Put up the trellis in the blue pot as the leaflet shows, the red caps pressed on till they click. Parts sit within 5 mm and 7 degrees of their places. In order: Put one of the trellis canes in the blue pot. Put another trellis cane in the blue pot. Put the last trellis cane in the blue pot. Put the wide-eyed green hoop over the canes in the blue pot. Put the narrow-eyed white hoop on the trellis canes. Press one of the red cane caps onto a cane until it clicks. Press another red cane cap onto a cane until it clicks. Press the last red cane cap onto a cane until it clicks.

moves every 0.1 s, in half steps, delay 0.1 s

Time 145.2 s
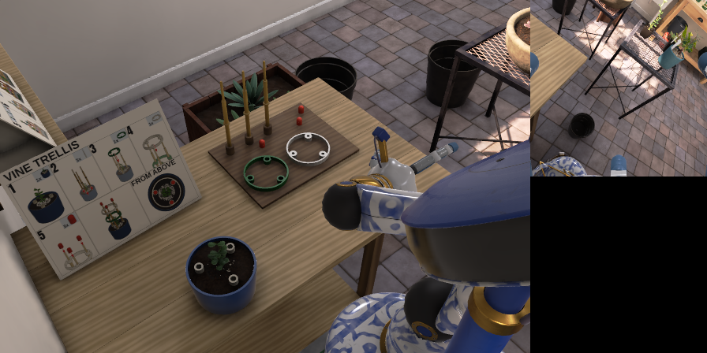C548 R562683411562544565574496433142t500418647i571541647m429541647e597642336

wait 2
R500502500502502504500
R502504500505506509500
R502506500508510515500
R502508500510514519500
R502510498513518525500
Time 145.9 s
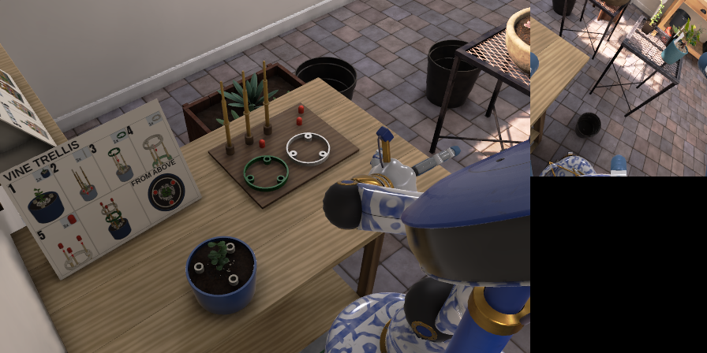C548 R563684411561546564571503430142t500418647i571541647m429541647e597642336

R504512498517524530500
R504514498520528536500e498500498
R502516498523534542500e498500498
R504518498525538545500e495500494
R502520496527544547500e493500491
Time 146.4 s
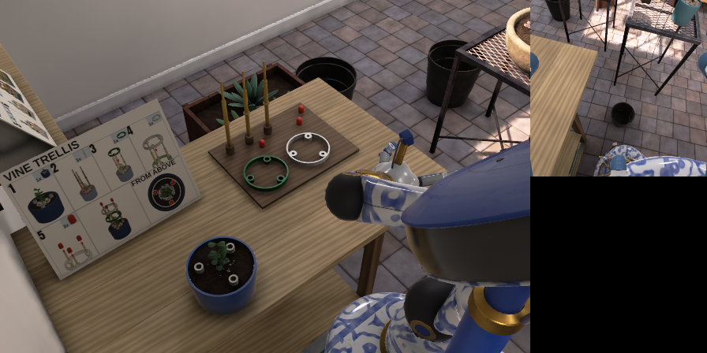C548 R563688410561555558546535418142t500418647i571541647m429541647e595642334

R502520496530548549500e491502491
R500520496532554553500e493502491
R500520496534560555500e493502489
R498520496536566556500e491500489
R496520496539572558500e491500489
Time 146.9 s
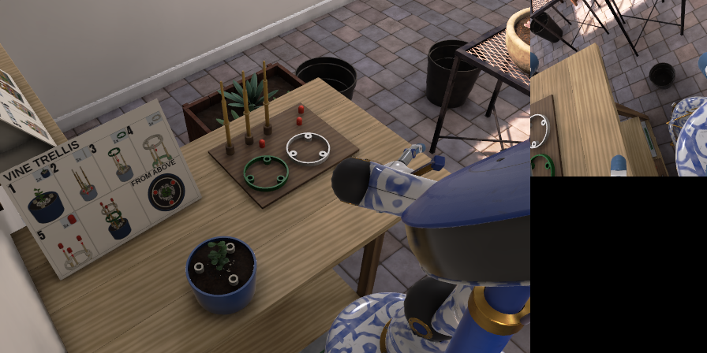C548 R564694409556568547480566427142t500418647i571541647m429541647e593642332

R494518497536576556500e489502489
R492518497536580556500e489502489
R490516499536586556500e489502489
R490514499536588556500e489502487
R488512501534592555500e489502487
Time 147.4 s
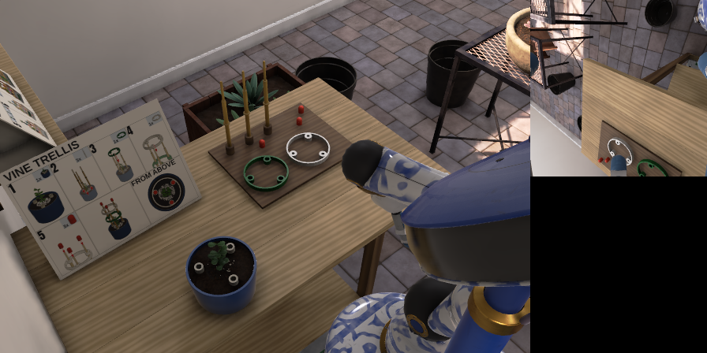C548 R561699408545582535414550495142t500418647i571541647m429541647e590642328

R486510502532594553500e487500489
R486508504530596551500e489502489
R487504506528598551500e489502489
R485502508526596549500e489502489
R485500510523596548500e489502489
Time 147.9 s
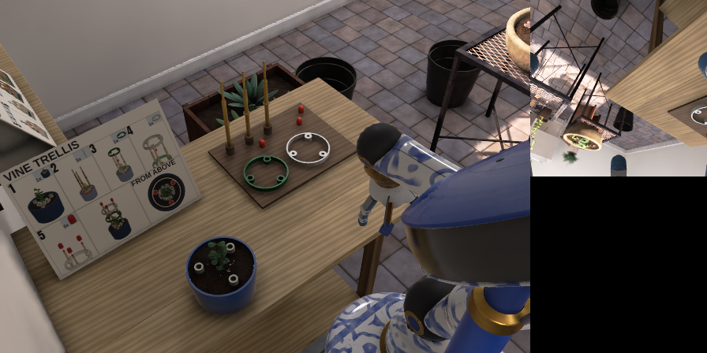C548 R557702409528592527438496579142t500418647i571541647m429541647e587643325

R487498511519596546500e487502489
R487496513517592544500e487502491
R487494513515590543500e489502491
R489494513512584539500e489502491
R491492513510580537500e489502491
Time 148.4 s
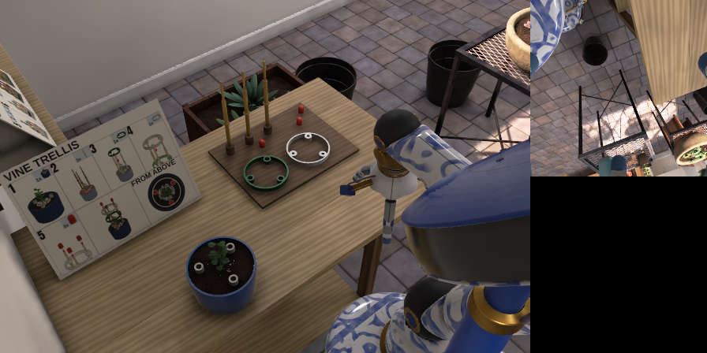C548 R553702412510596526530472591142t500418647i571541647m429541647e583643323

R491492513508576535500e489502493
R494490515506570534500e491502495
R494490515504564532500e491502495
R495490513503556528500e491502495
R495492511503548524500e493502495
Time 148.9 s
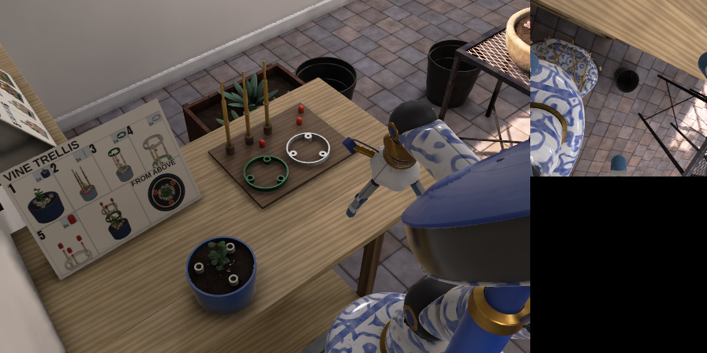C548 R550699416496596529591491541142t500418647i571541647m429541647e579643321

R497492510502542520500e495502494
R499492508502534518500e496500496
R499494506500526514500e496500496
R498498504499520510500
R498498504501510506500
